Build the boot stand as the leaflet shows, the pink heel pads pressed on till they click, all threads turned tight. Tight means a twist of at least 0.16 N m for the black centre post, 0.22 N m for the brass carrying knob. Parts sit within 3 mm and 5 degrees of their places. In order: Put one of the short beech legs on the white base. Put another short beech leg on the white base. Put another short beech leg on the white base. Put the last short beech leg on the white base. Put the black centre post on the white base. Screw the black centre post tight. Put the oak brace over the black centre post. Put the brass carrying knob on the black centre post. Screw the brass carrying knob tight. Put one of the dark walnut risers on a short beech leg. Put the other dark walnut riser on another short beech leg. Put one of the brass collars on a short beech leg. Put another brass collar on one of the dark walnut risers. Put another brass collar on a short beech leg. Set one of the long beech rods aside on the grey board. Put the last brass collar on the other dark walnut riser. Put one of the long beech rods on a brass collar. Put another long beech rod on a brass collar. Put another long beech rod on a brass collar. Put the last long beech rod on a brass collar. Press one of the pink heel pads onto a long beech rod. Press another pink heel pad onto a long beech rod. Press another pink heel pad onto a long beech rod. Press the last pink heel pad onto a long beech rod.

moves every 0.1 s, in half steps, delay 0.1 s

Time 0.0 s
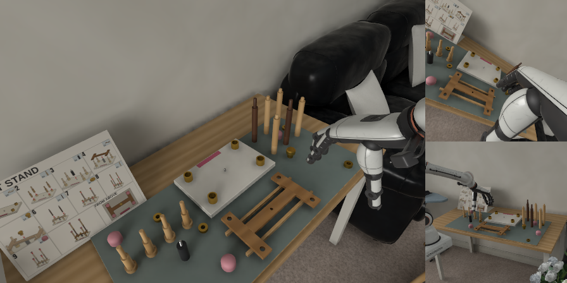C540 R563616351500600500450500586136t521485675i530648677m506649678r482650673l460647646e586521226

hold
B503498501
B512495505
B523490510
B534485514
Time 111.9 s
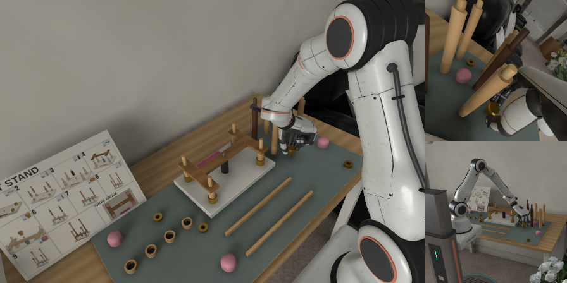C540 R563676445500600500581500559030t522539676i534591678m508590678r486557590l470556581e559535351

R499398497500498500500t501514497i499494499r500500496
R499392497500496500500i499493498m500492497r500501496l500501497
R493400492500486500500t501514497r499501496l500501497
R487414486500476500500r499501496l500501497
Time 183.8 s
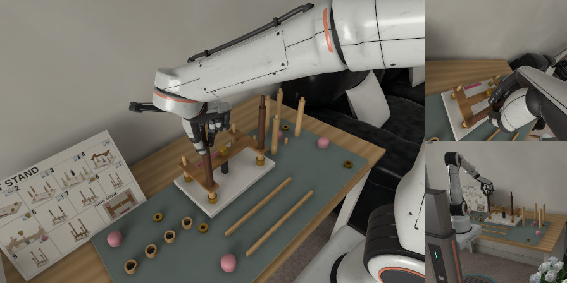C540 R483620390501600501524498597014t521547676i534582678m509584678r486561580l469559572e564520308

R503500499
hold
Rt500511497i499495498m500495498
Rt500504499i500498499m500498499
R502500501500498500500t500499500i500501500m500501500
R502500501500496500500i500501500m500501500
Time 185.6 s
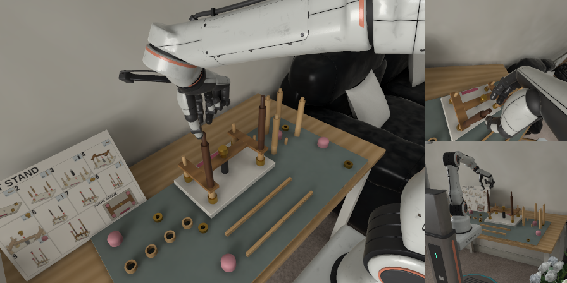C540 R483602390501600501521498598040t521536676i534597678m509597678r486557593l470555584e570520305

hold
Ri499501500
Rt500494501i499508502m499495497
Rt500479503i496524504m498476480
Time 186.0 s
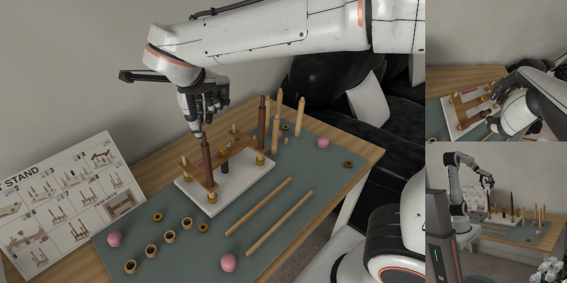C540 R483602390501600501521498598042t521535677i533599678m509596677r486557593l470555584e569520305

Rt500462501i492538501m498466456
Rt500459498i491539496m500474441
Rt501470496i492526495m501490453
Rm502500476
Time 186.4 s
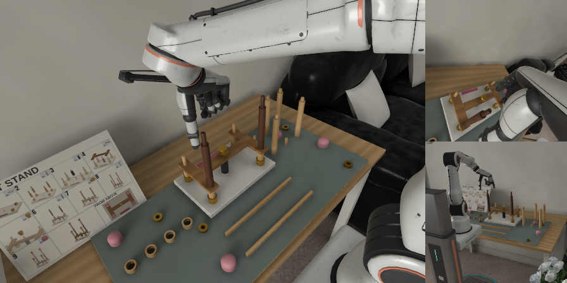C540 R483602390501600501521498598087t521494677i525641678m507561621r486557593l470555584e569520305

Rm501500491
hold
hold
hold
R500486500t499506502i499493502
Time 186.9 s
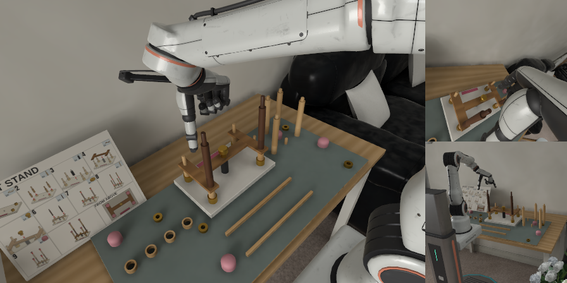C540 R483602390501600501521498598099t522485675i522648676m509562606r486557593l470555584e569520305

R496474498t499512502i499487502
R480478494500498500500t500515501i500483501
R464492490500494500500
R450520487500492500500t500508499i500490499
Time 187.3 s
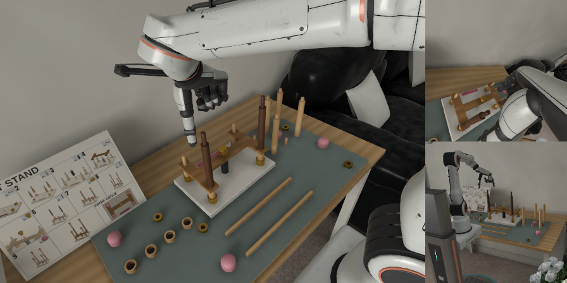C540 R480598389501600502520498598076t522499677i521631678m509562606r486557593l470555584e567520306

R444542486500492500500t500510500i500489500
R440556484502492501500t500512500i500487500
R439558483501492503500t500512500i500487496
R440556484501490503500t500510500i500488489
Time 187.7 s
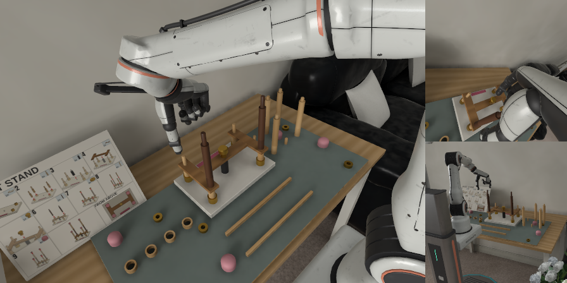C540 R467608386502600502514497599057t522511677i522617678m509562606r486557593l470555584e558521310

R440556486501490503500t500509497i501488481
R440558484501490503500t500509491i502489484
R440558484501492503500t501510482i501496491
R440556484500492504500i501497497
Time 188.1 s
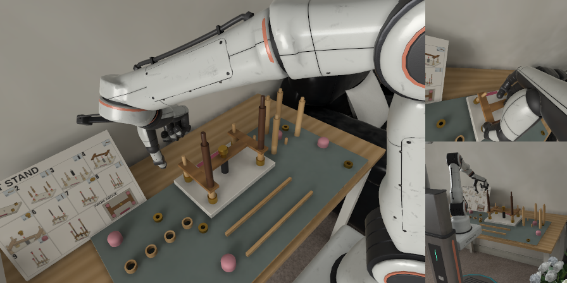C540 R453621383501600503507497600035t522525671i523600658m509562606r486557593l470555584e546524313

R444556486500492504500t500504489i500499499
R452562488501492503500t500504494
R458566489501492503500t501504496
R468568492501494503500t500500503i500498500
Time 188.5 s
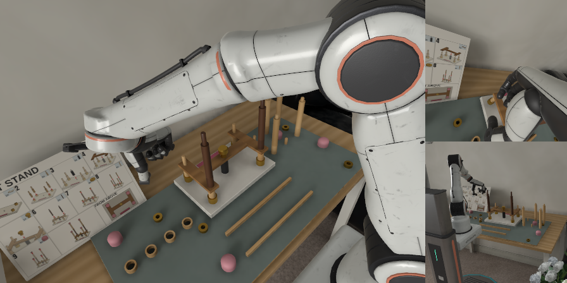C540 R441634380501600503501497600027t523532656i524599656m509562606r486557593l470555584e534529316

R478568495t500502502i501495499m500500497r500500498l501500498
R488570496501498503500t500499500i500499500m500501500r500500501l501500501
R496570498t501504496i501498499m500500499r500500499l500500499
R500570500t501501498i500503501m500500502r500500501l500500501
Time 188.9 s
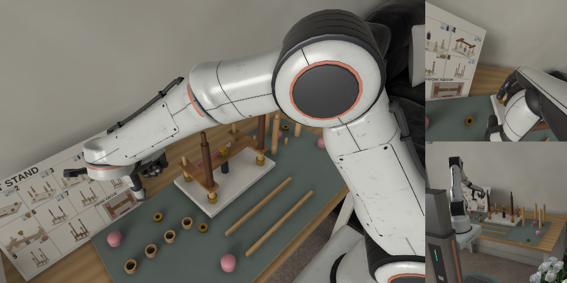C540 R436650379501600503499497600025t523533656i524596656m509562604r486557593l470555584e526534318

R502568501m500500501
R503568499
R503566499
R503566499
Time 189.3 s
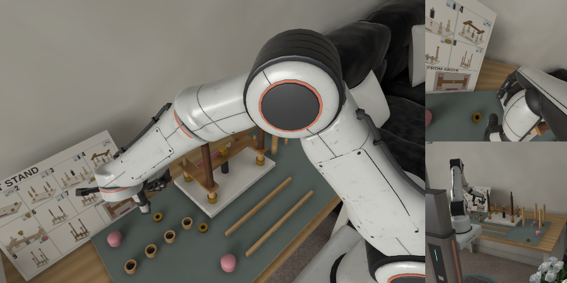C540 R436666379500600503499497600025t524535655i524599657m509562605r486557593l470555584e519539320

R504566502
R504562502
R503554499
R503540499
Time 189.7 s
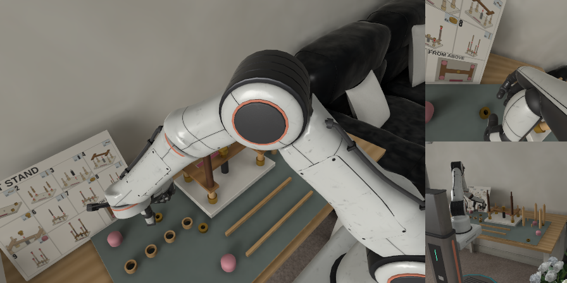C540 R436679379500600503499497600025t524534655i524599657m509562606r486557593l470555584e514544322

R503526499
R503510499
hold
R502498501
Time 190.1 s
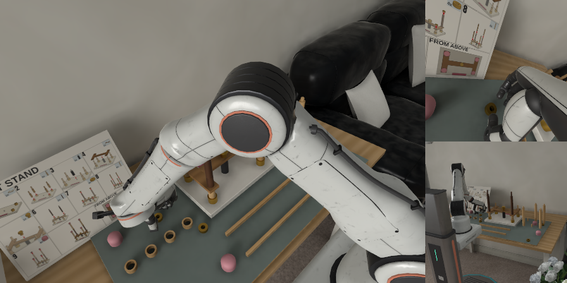C540 R436686379500600503499497600025t524534655i524599657m509562606r486557593l470555584e510547322

hold
R502500501
R501510498
R500522500
R502528501
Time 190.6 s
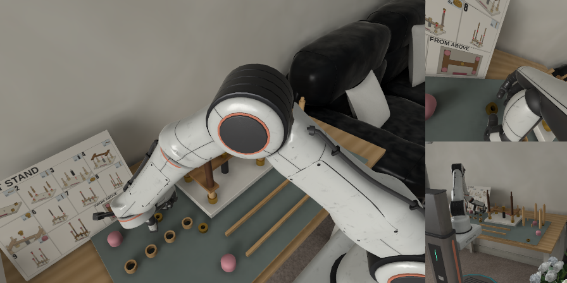C540 R436689379500600503499497600025t524534655i524599657m509562606r486557593l470555584e509549323

R503524499497500501500
R503514499
hold
Ri499500500
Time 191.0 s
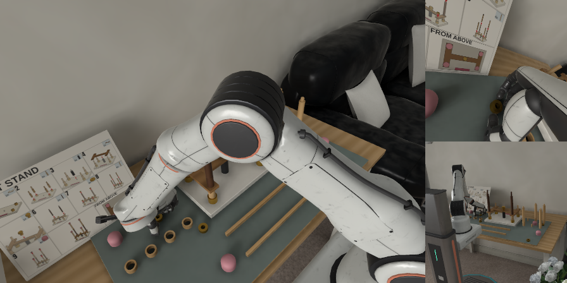C540 R436692379500600502499498600025t523534655i524598656m509562606r486557593l470555584e507551324

Ri499501500
Rt500503500i500499500
Rt501506500i501495500
hold
Ri500495500
Ri500495500
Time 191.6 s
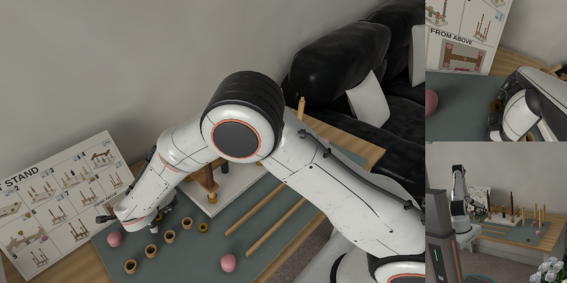C540 R436692379500600502499498600018t524539655i524594656m509562605r486557593l470555584e507551324

Rt500502500i500495500
Rt500502500i501495500
Rt500498500i501495500
Rt500500499i500499499
Rt500503499i500497499m500500497r500500498l500500498
